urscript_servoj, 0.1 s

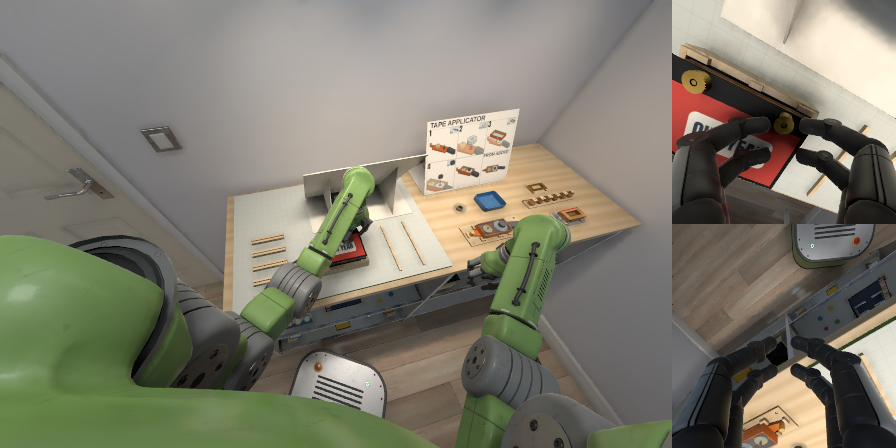R joints 18 -23 95 29 45 -126 -60, 472 -326 92, 0 0 -100, 6 100 0, 15, tips 19 -15 146, 18 16 147, -18 15 147, -18 -16 146. L joints -14 4 47 61 58 -146 -141, 531 85 78, 0 0 -100, 83 -55 0, 28, tips 18 22 131, 18 -21 131, -18 -21 130, -18 21 130. Torso joints 759. Base. Head 16 54. Camera 103 20 746, 56 16 -81, 28 -96 0
servoj([0.3169, -0.4077, 1.6629, 0.5047, 0.7768, -2.1984, -1.0503]) # right
rq_move(226) # right
set_thumb([0.019, -0.015, 0.146]) # right
set_index([0.018, 0.016, 0.147]) # right
set_middle([-0.018, 0.015, 0.147]) # right
set_ring([-0.018, -0.016, 0.146]) # right
servoj([-0.2447, 0.0689, 0.8266, 1.0571, 1.0155, -2.5403, -2.4682]) # left
rq_move(199) # left
set_thumb([0.018, 0.022, 0.131]) # left
set_index([0.018, -0.021, 0.131]) # left
set_middle([-0.018, -0.021, 0.130]) # left
set_ring([-0.018, 0.021, 0.130]) # left
set_torso([0.759])
set_base([0.000, 0.000, 0.0000])
set_head([0.2847, 0.9496])

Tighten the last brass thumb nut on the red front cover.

set_index([0.018, 0.015, 0.146]) # right
set_middle([-0.018, 0.015, 0.146]) # right
servoj([-0.2465, 0.0723, 0.9026, 0.9436, 0.9610, -2.4716, -2.0315]) # left
rq_move(200) # left
set_base([0.000, 0.000, 0.0001])
